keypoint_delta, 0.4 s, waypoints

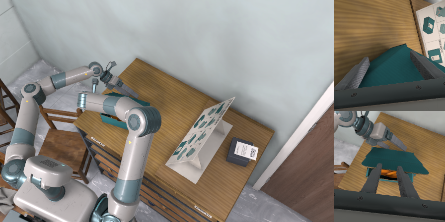R -286 1265 858, 21 80 56, 94 0 -34, 40. L -203 1439 1010, 70 69 -18, 53 -67 -52, 110. Base. Camera 1544, 0 85 53, 100 0 0

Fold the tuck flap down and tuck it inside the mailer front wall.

R496538482497501500497502500 L498501493499499496503498502 B500500500
